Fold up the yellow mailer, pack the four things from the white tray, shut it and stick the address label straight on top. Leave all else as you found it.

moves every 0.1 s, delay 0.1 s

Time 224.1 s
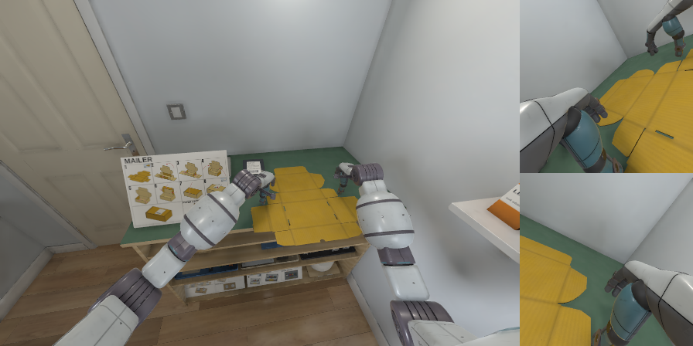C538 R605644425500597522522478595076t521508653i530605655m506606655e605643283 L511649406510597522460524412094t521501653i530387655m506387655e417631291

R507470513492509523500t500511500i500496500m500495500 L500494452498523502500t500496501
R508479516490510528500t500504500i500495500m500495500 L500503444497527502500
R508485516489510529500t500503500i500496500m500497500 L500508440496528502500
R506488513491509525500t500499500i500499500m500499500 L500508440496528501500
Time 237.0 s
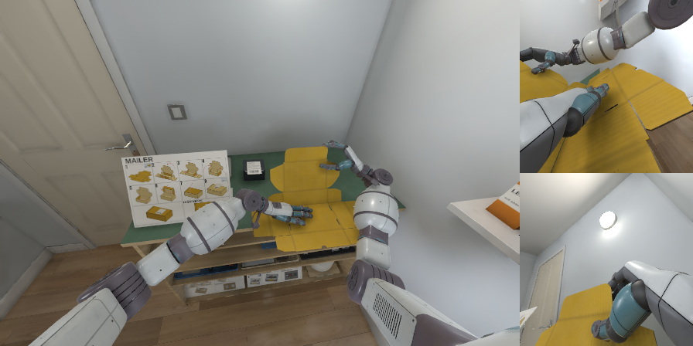C538 R578609424405522522491414551057t527519654i529597654m505597655e584640304 L532674377523597506405524479035t573372592i538323620m506310625e414628294

R505500489523494494500t490501500i502498501
R504504493520495495500t489501499 Lm501519518
R504505494518495495500t488500499 Li501500500
R504507494518495495500t488498499
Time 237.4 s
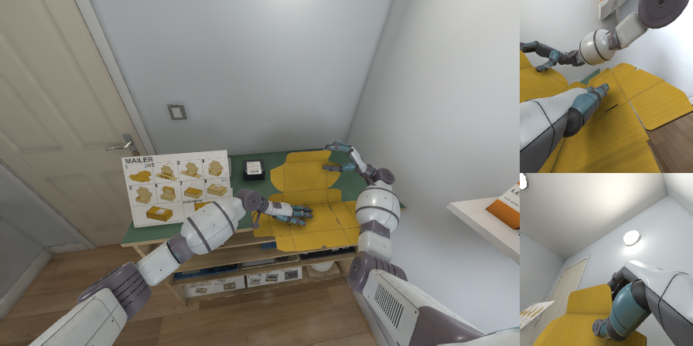C538 R579609420405522522483404524053t524523653i530597655m505597655e586636308 L532674377523597506405524479035t573372592i538323620m506310625e414628294

R504511492519495495500t489497499
R504515490517495495500t490496499i501498499 Li500500501
R504520489511496496500t491494499
R503520491t493492500
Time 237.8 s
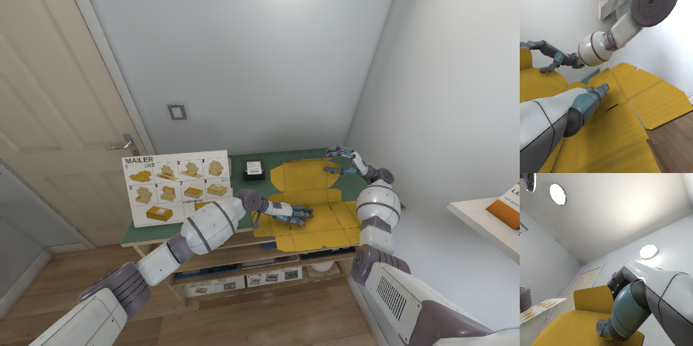C538 R581613416405522522477403501052t518525652i530598655m505597655e589633311 L532674377523597506405524479036t573372592i538322619m506310625e414628294

R501514495502499499500t495491500i501495499
Rt498491501 Li499500500m501520519
Rt500493501
Rt501494501i501495500
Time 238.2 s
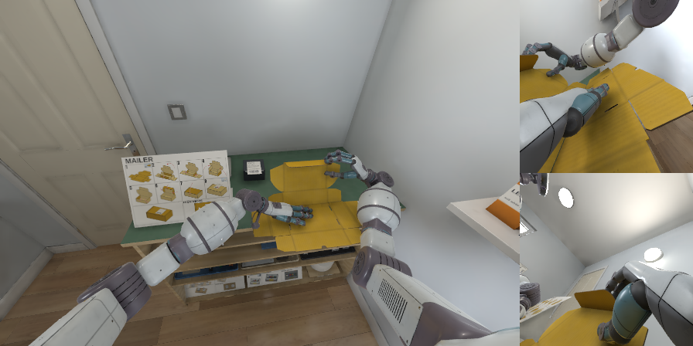C538 R581616414405522522477403499058t516519653i530597654m505597655e589634310 L532674377523597506405524479036t573372592i538322619m506310625e414628294

R502501503498499500500t502496500 Li500501500
R505494508493500501500t502497500i500495500 Li500501500
R509488513487502503500t503502500i499497500m500499500 Li500501500m501521519
R514485515479505504500t503508500i499497500m500497500 Li500500499m501520519
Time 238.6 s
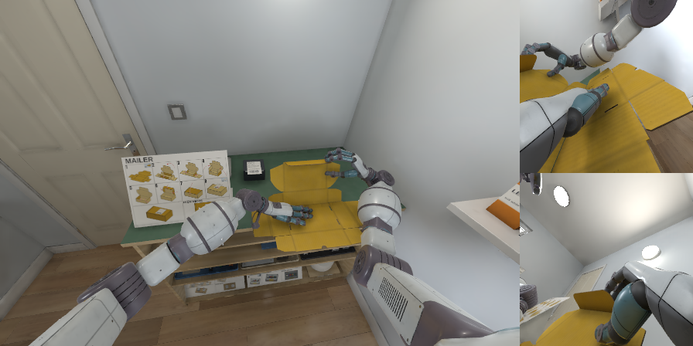C538 R583613416405522521479403508060t519515653i530596655m505596655e589633310 L532674377523597506405524479034t573372592i538324621m506311626e414628294

R520487515473507506500t503512499i499495499m500496499 Li500499497
R526490514470508507500t501501500i500501500m500501500 Li500499496
R530495514468508508500i500502500 Li500498496
R534500513468509508500 Li500498495m501519517
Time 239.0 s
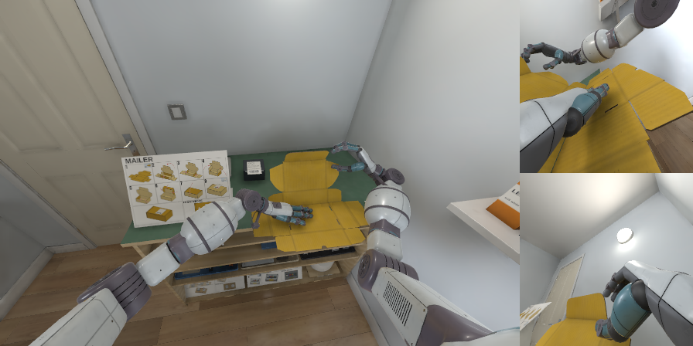C538 R592608422405523521489413547053t521521653i530595654m505595655e593635306 L532674377523597506405524479035t573372592i538323619m506310626e414628294

R535508510469512507500 Li500499498
R533516506470515506500 Li500501502
R529524501470516506500 Li500502504
R525529498471517506500 Li500501502
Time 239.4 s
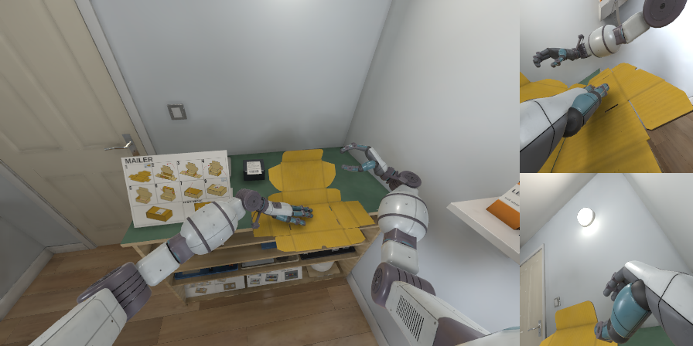C538 R605613425407525527507440580056t521520653i530596654m505596655e600639295 L532674377523597506405524479035t573372592i538323619m506310626e414628294

R521534493471518506500e504522458 Lm500520518
R515540485472518507500e501523453
R508546479473516507500
R500551475475512504500
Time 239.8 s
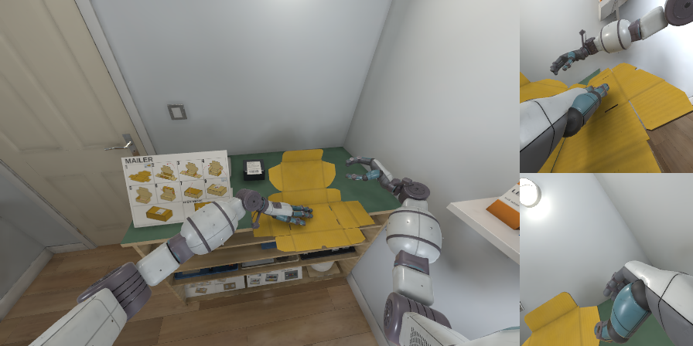C538 R611629420412529537531477592056t521520653i530596654m505596655e602648277 L532674377523597506405524479035t573372592i538323619m506311626e414628294

R495552476479507500500
R492549481483502495500
R492539489488499493500
R495523495493499495500
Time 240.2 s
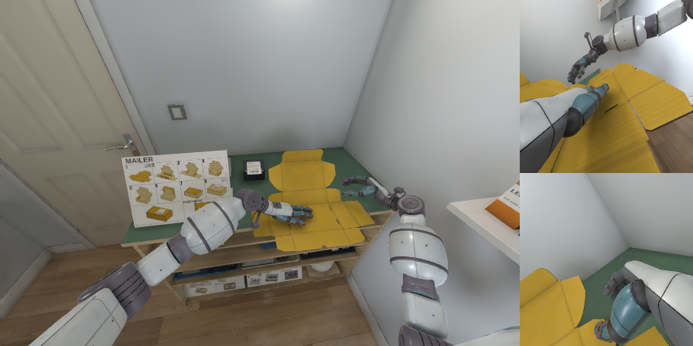C538 R608648412415542533536499593056t521520653i530596654m505596655e604651265 L532674378523597506405524479035t573372592i538323619m506310626e414628294

hold
hold
hold
hold
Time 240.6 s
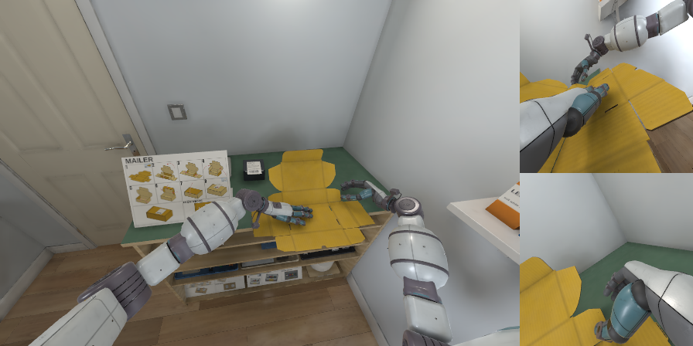C538 R608650411416544532536500593056t521520653i530596654m505596655e605651264 L532674377523597506405524479035t573372592i538323619m506310626e414628294

hold
R500502502 Lm501519518
R500503502
hold
Li500500501
hold
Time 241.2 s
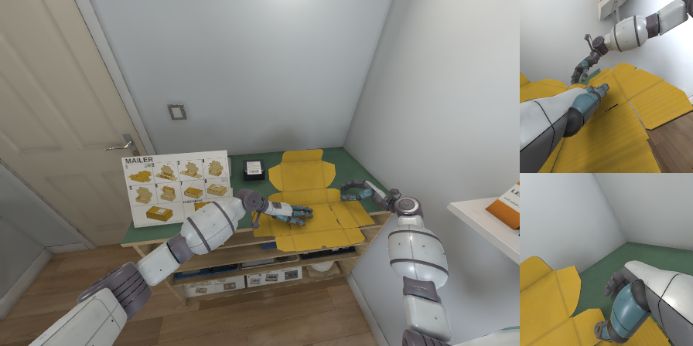C538 R608651411416544532536500593056t521520653i530596654m505596655e605651264 L532674377523597506405524479035t573372592i538323619m506310625e414628294

Lm501520519
R499501503 L497511502i500499499
R497501506 L495511505i500499498
R495501509 L493510508i500500499m500521519
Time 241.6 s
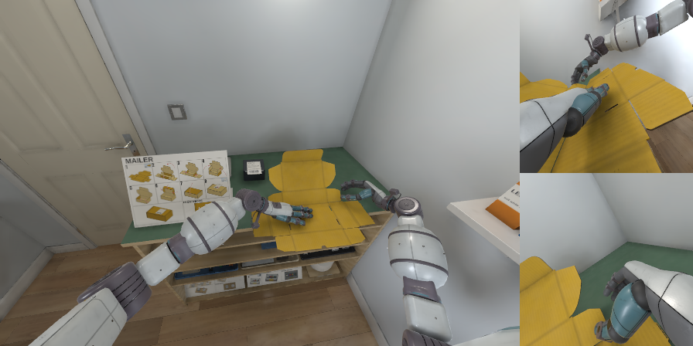C538 R608650412416544532536500593056t521520653i530596654m505596655e604651265 L532674378523597506405524480036t573372592i538321618m508310625e414628294

R495502511 L491510511i500501500m498521519
R494502512 L490510513i500501501m496521519
R494501511 L490511512m495521519
R495501508 L492511509m494521519
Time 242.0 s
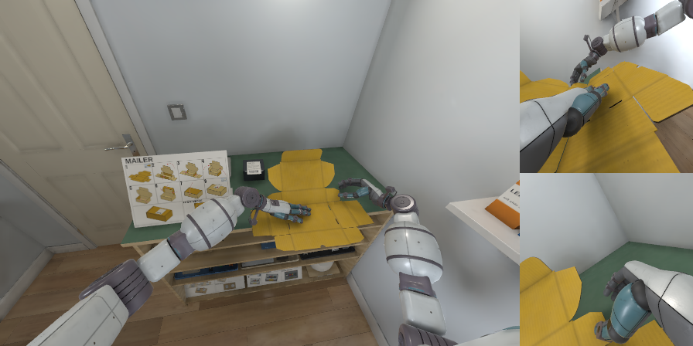C538 R605650416416544532536500593056t521520653i530596654m505596655e603650269 L529674382523597506405524481035t573372592i538322619m513310626e415626296

Lm493521519
hold
R501502501 Lm492521519
Lm491521519
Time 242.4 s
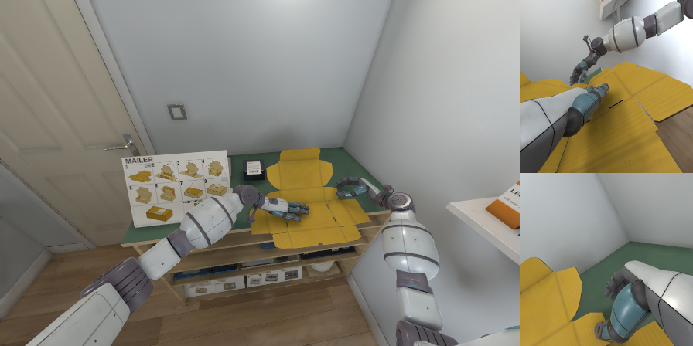C538 R605650417416544532536500593056t521520653i530596654m505596655e603650269 L528674383523597506405524482035t573372592i538323619m512310626e415626296

Lm490521519
Lm490521519
R500503502 Lm489521519
Lm488521518
Lm488521518
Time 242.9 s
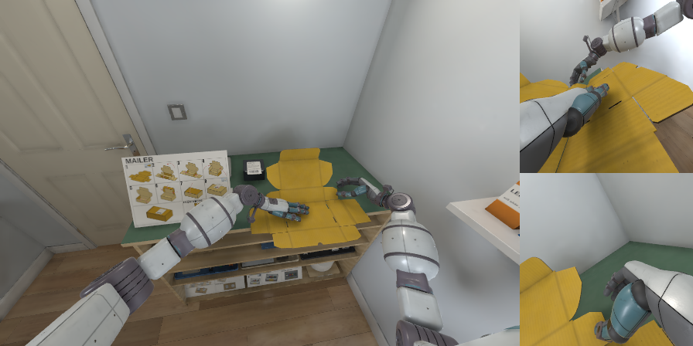C538 R605651417416544532536500593056t521520653i530596654m505596655e603650269 L528674383523597506405524482035t573372592i538323619m507311626e415626296

Lm490521518
hold
Lm492520518
R497502501
R490504498499499499500
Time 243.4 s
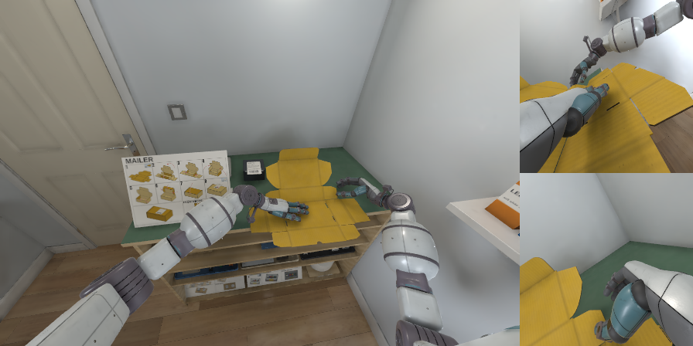C538 R605651417416544532536500593056t521520653i530596654m505596655e603650269 L528674383523597507405524482035t573372592i538323619m505311626e415626296

R480505494 Lm493520518
R469505488499500498500
R469504481499500497500e486513477 Lm494520518
R483500474499498496500e496508475
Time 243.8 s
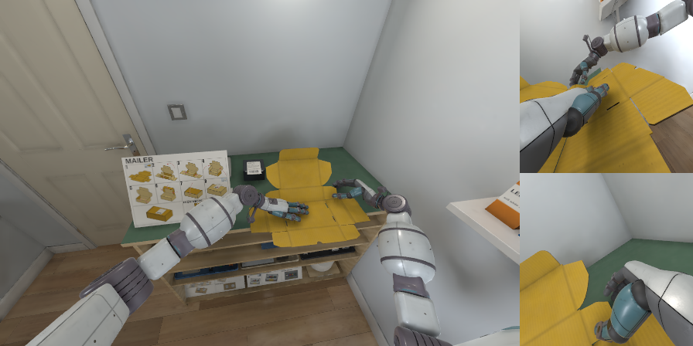C538 R595652413417546531535500593056t521520653i530596654m505596655e599654263 L528674383523597507405524482035t573372592i538323619m505311626e415626296

R499497470498496495500e508503475 L498511502
R506495469498496495500e515498475
R503496469497493494500e520496478
R496490470498485493500e528489488 Lm495519518
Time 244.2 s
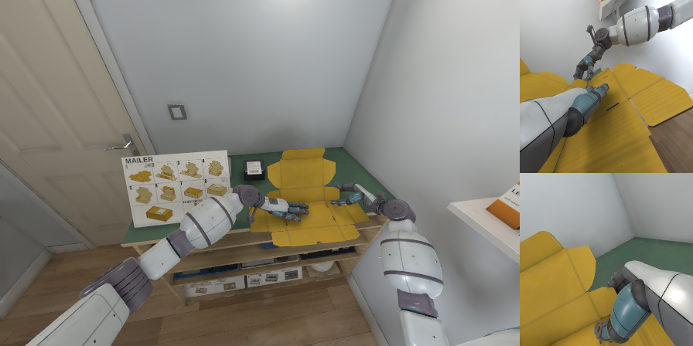C538 R594651400420553527532500595057t521520653i530598655m505596655e603654252 L528674383523597507405524482035t573372592i538323619m505311626e415626296

R488486474498478491500i500497500e534484500
R480486482498476490500
R473492490498478490500 Lm495519517
R468498499499481491500i500497500
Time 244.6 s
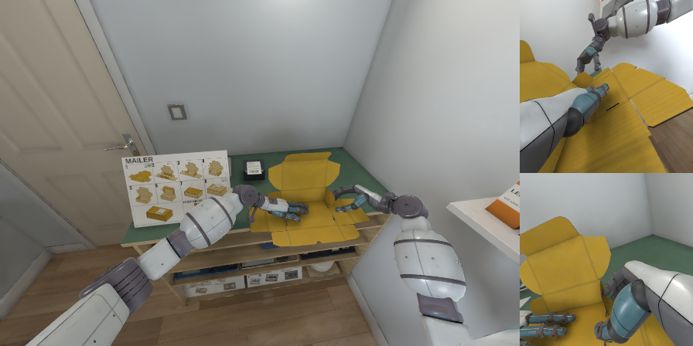C538 R588646389424564504504500600056t521519653i530596655m505596655e615648254 L528674383523597507405524482035t573372592i538323619m505311626e415626296

R468505506500485493500
R471513514 Lm496518516
R478515515500497499500i500501500
R488510510
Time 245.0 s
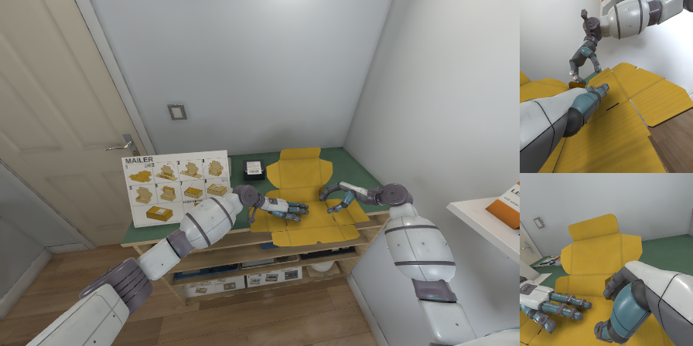C538 R576649390430571491488500599055t521519653i530594655m505596655e615647262 L528674383523597507405524481035t573372592i538323619m506311626e415626296

Ri500502500
R500502502
hold
hold
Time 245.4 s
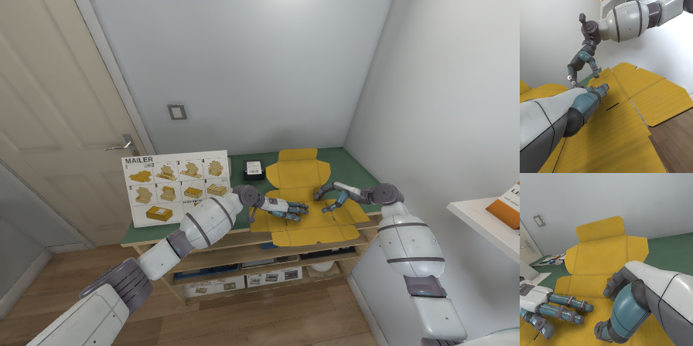C538 R574650392430571491487500599056t521519653i530596655m505596655e614647262 L528674383523597507405524481035t573372592i538323619m506311626e415626296

hold
R510496494m501500500
R520491487499501501500
R530490484499505501500
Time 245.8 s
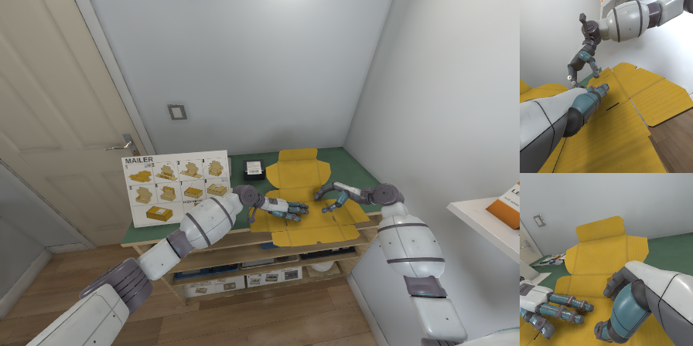C538 R577649390430571491487500599056t521519653i530596655m506596655e617646259 L528674383523597506405524481035t573372592i538323619m506310626e415626296

R530494485499507502500 L499510499
R514499485499508499500m499500500e499505476 L501504494
R492503482499507496500 L504497487m496518517
R474504477499511491500 L505492483
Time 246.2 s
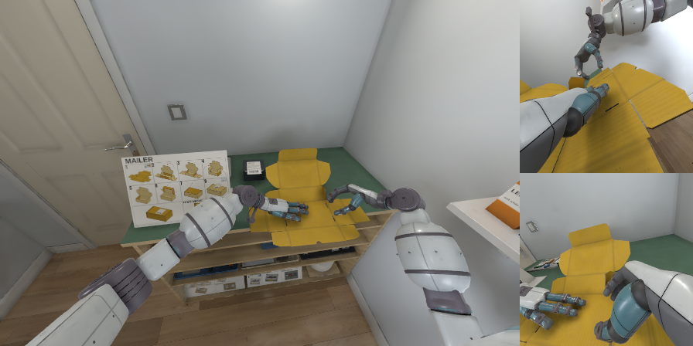C538 R584647383429571498497501600056t521519653i530596655m506596655e617648249 L529673381523597506405523481034t573372592i538323619m502313628e413626295

R469501474499515488500 L504490482497500506500m501514512
R470496475502514486500 L499489485m502513511
R475493478506509484500 L495490493m503511509
R482493480511499483500 L496494507m504506505
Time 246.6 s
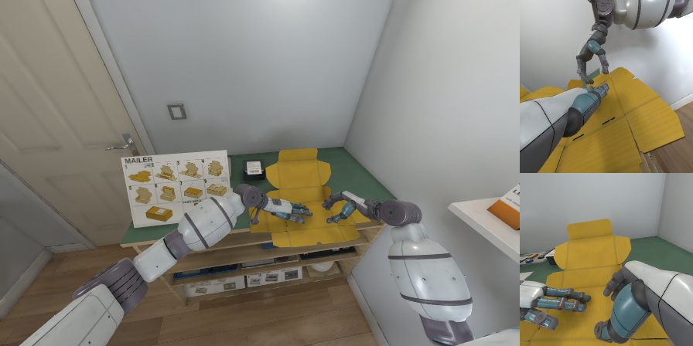C538 R574647374443582511516498599056t521519653i530596655m505596655e612652236 L529668375519598505404519479028t573372592i538323619m500325640e411625295

R487493479514490483500 L500499518m504501501
R491493478515483482500 L504501524m505497497
R493493477516481482500 L505503523m505494496
R493493477516480482500 L503510514m504494495
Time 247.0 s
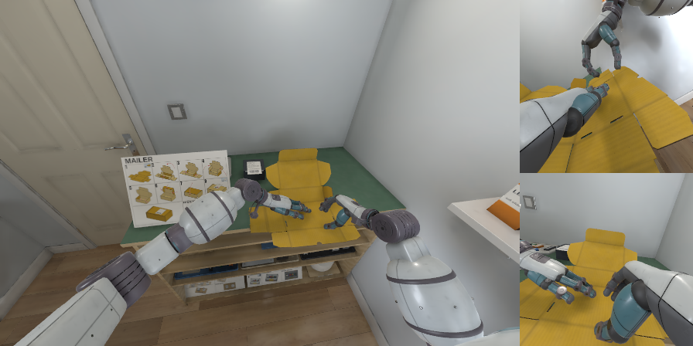C538 R569644365463590522498476597056t521519653i530596655m505596655e619647225 L529667382518598503404518480027t573372592i538323619m506326641e416622300

R493493477516480482500e529478474 L500519505t500501501m501489491
R493494479515482484500e527477477 L499525500m499491491
R494496482512485487500e525478480 L499526499t500500501m498493492
R497497490507490492500e517484489 L501519499t500499499m498497497
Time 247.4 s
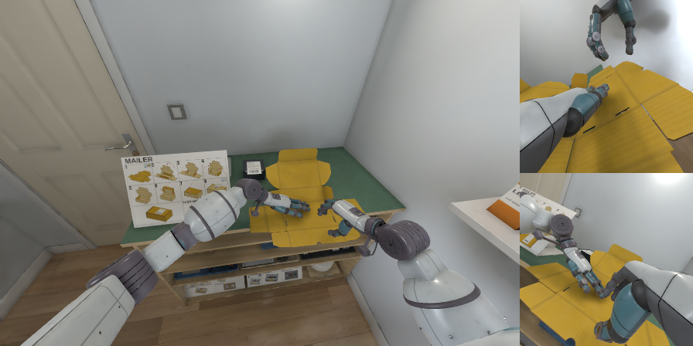C538 R567641357479591535466460585056t521519653i530596655m505596655e630638216 L530673385519598504404520480037t573373592i538323619m508309624e418624299

Re507494496 Lm497502502
R501502501 L502509500t501500499m498503504
Li500503504m498504505
Lt500501500m498505506
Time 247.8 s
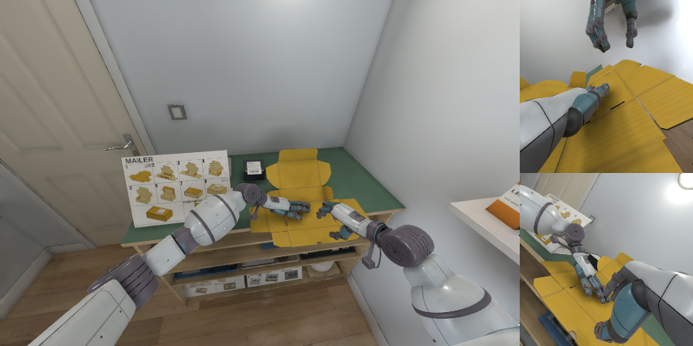C538 R567641355481591537459458581056t521519653i530596655m505596655e631636215 L530675385521598505405522480040t574372591i538319615m507305618e418626298

R500500501 Lt498500500i500504506m498506507
R501499501 Li500506507m499507508
R501499501 Li500507508
hold
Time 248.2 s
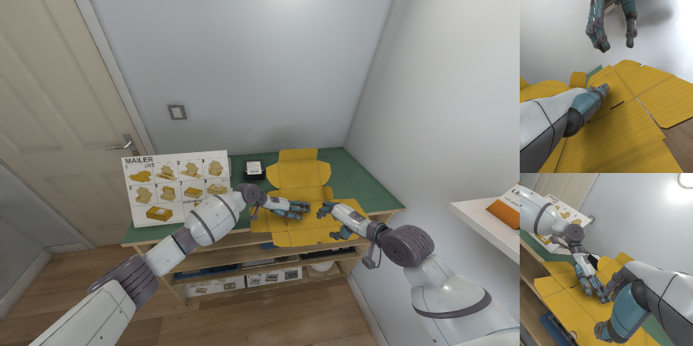C538 R567640355481591537459458581056t521519653i530596655m505596655e632636215 L530675385522598505405522480039t572372591i537320616m506306619e418626298

Lm499506508
Li500507507m499507509
Li500507508m499508510
R499506495504500502500 Lm499510512
R497517484510501505500 Li501507508m499511513
R496530479515501507500 Li500508508m499512514
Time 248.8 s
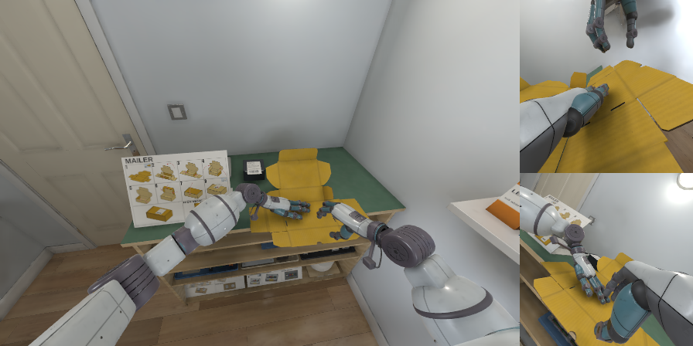C538 R566641354479589540460455579056t521519653i530596655m505596655e629637207 L530674385522597505405523480038t572372591i538321618m507307622e418626298

R496539484519501509500e484492446 Li500508508
R497540498518501509500e496491471 Li500507508
R498532517513502506500e508495504 Li500507508m499510511
R497513528506501503500e504506522
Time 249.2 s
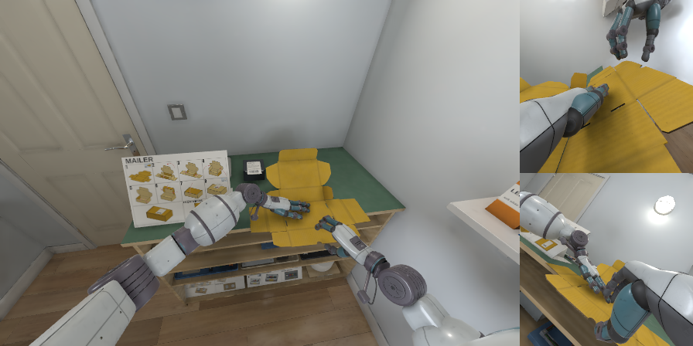C538 R564655351470574560467433566056t521519653i530596655m505596655e627634196 L530674386522597505405523480037t572372591i537323619m506308623e418626298

R496490521498499499500t500501500e477524516 L498511500i501506507m500511511
R496474511491499496500e461533512 Li500506507m499511511
R496468510487500494500t500504500 Lm499512512
R496470517486501493500 Li500506507m500514514
